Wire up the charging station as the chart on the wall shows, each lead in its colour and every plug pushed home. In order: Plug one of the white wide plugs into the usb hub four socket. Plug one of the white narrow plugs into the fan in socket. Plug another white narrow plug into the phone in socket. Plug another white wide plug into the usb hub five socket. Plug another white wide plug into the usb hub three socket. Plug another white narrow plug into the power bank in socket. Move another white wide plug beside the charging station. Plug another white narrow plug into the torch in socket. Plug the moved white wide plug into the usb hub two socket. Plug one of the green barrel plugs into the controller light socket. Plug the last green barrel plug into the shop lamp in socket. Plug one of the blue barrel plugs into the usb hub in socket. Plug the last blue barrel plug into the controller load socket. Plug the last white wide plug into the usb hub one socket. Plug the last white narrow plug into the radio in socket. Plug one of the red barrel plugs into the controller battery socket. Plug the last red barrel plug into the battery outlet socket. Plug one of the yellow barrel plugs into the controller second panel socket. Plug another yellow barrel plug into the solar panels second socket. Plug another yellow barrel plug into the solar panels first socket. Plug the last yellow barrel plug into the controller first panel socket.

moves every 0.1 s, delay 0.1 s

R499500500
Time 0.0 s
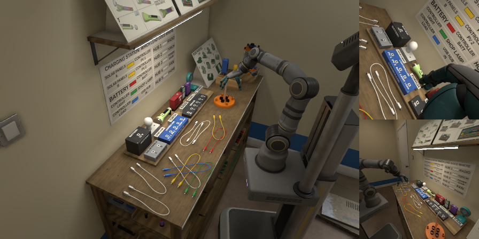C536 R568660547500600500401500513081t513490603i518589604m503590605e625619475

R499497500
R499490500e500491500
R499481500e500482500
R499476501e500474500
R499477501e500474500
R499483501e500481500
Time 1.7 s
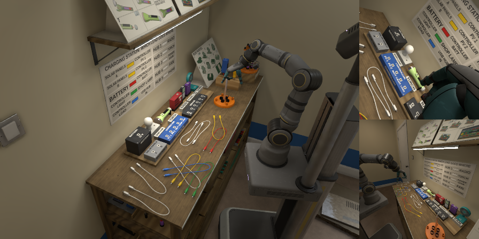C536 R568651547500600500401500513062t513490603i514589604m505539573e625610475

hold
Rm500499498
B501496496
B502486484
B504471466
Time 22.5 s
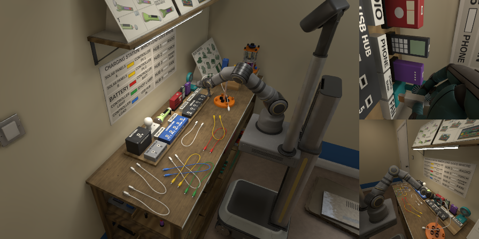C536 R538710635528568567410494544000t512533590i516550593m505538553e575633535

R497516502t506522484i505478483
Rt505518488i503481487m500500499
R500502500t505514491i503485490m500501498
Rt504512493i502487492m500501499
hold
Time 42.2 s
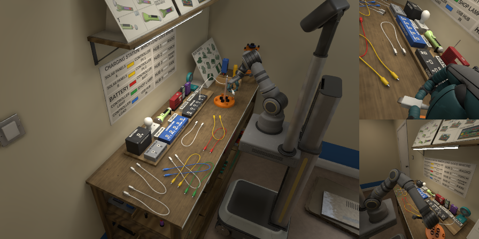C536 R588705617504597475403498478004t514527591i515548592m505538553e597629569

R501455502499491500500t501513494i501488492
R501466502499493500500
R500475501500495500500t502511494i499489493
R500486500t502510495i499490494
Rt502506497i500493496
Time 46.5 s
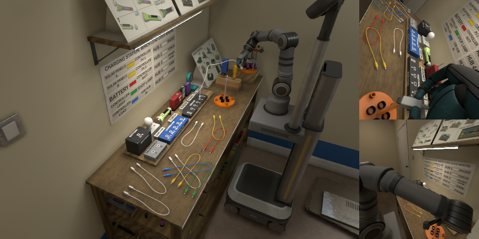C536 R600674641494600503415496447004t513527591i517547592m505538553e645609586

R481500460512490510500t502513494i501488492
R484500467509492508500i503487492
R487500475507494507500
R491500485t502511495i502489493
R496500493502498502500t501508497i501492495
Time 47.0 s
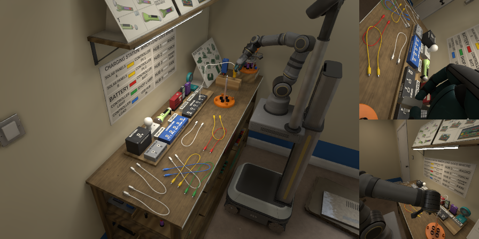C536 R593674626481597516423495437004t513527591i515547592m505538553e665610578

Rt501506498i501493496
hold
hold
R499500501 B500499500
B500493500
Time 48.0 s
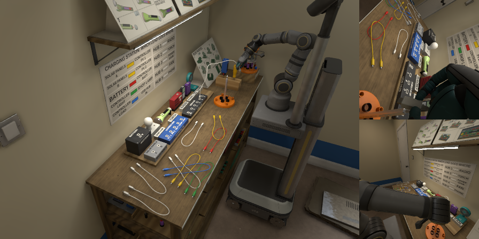C536 R599674639480596517424496436004t513526591i515547592m505538553e672611588

B499435500
B500434499
B500438499
B500445500
B500455500
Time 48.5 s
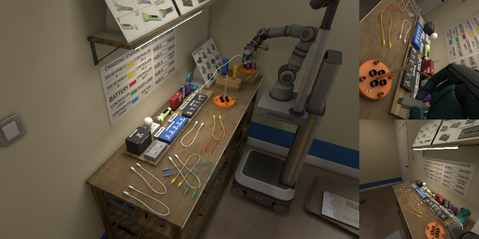C536 R614675668480596517423495436004t513526591i515547592m505538553e687611617

B500467500
B500481500
hold
hold
hold
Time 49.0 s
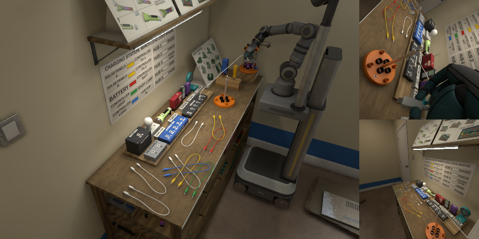C536 R620675678480596517424495436004t513526591i515548593m505538553e694611630

hold
hold
hold
hold
R489501502502498502500
R477503503504496505500
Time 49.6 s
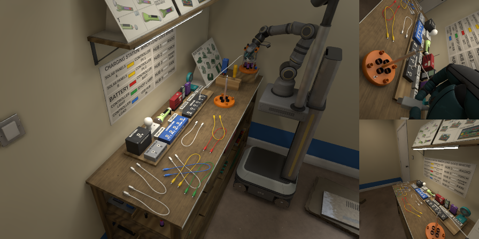C536 R619674678480596517424496436004t513526591i515548593m505538553e694611630

R459505501507494508500
R446507498509492510500t502508497i502492495
R437507495510491511500t502509496i502491494
R433507494510491512500t502511495i502490493
R432506494510491513500t502512495i502489493
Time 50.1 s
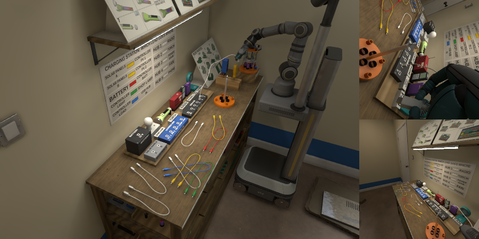C536 R600677678467591525431495428004t513526591i516547592m505538553e685609633

R432506494509491513500t502513494i502488492
R433506496509491513500i501487492
R432505497508492513500t502513493
R432504498508492513500
R432504498507492513500
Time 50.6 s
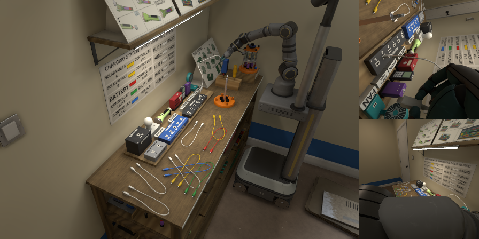C536 R571679676449580530442493419004t513527591i516547592m505538553e663610635

R432504499507492513500
R433506499506492513500
R435513500506493513500
R440523501505493512500
R452538502504495509500
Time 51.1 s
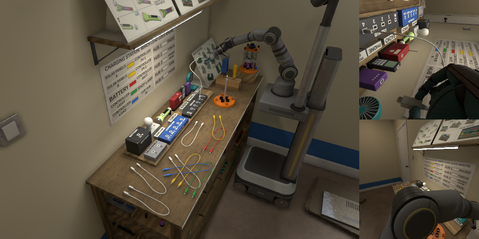C536 R543681676433567530453492412004t514527591i516547592m505538553e642620638

R465550503502497506500e459540506
R479554504e457545487
R487550504e458549475
R492544503501500502500e464549473
R494541502e471547479
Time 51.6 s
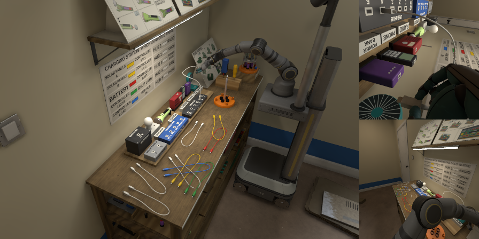C536 R530701677428563529456492410004t514527591i516547592m505538553e624637638

R495541502e477545486
R496536502e484537491
R497529502t502512495i502488492e489530495
R498517502t501508496i501491494
Rt501506498i501493496
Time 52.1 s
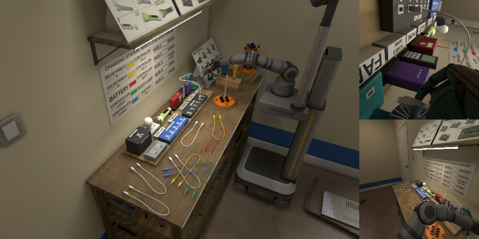C536 R528716678427562530457492410003t514527591i516547592m505538553e615654631

R500502501
hold
hold
hold
hold
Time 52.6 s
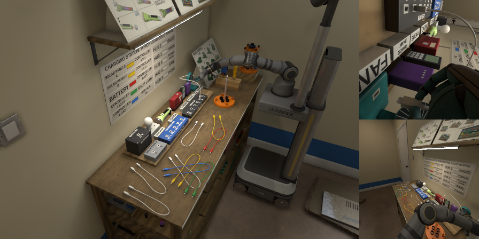C536 R528718678427561530456492410004t514527591i516547592m505538553e614656631

R503509502499500500500e497510499
R505517503498501500500e495517499
R505520503e495519499
R502516502e497514499
R501508501499500501500e498509500
R500503500e499504501
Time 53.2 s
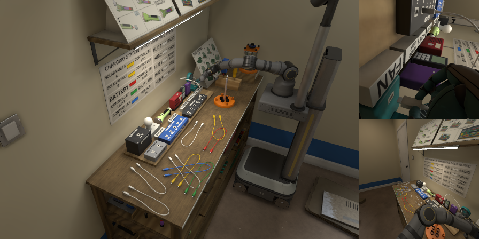C536 R529723679427562529456490411004t513526591i516547592m505538553e613661631

hold
R500500500500500500500
hold
hold
hold
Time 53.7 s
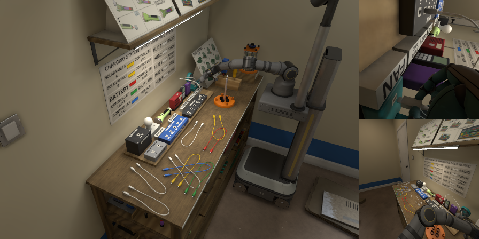C536 R529724679427562529456489411004t514526591i516547592m505538553e613662631

hold
R500501500500501500500
R499502500501502500500
R498502500
R497502500
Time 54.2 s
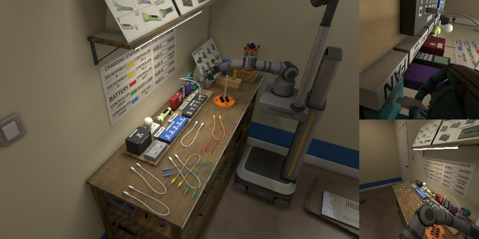C536 R529725678427562530455490411004t514526591i516547592m505538553e613662631

R497502500
R497502500
R498502500
R500502500
R501503501e499505499
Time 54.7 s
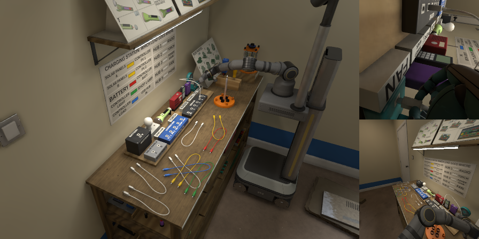C536 R527726678427561531454490412004t513526591i516547592m505538553e612663631

R502503501e499506497
Rt501508496i501492495e499505498
Rt502509496i502491494
Rt502511495i502490493
Rt502512495i502489493
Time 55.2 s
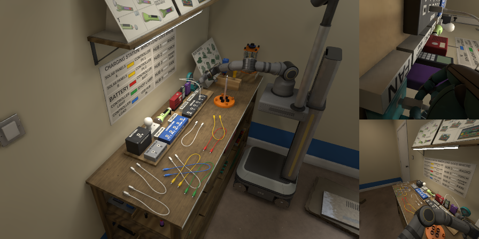C536 R528726678427561531455490411004t513527591i518547592m505538553e612665630

Rt502513494i499489493
Rt503513494i500488493
Ri502487492
hold
hold
